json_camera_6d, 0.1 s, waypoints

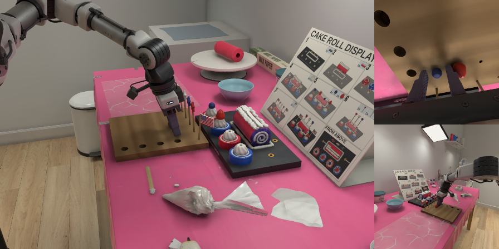R -35 9 1041, 22 84 50, -26 -44 86, 35. Base. Camera 1280, -1 -89 -46
{"arm": {"position": [-0.035, 0.009, 1.041], "rotation": [-0.940, 0.319, -0.122, -0.261, -0.441, 0.859], "gripper": 0.035}, "base": [0.000, 0.000, 0.000]}

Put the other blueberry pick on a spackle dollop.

{"arm": {"position": [-0.035, 0.008, 1.041], "rotation": [-0.941, 0.312, -0.128, -0.263, -0.440, 0.858], "gripper": 0.015}, "base": [0.000, 0.000, -0.001]}
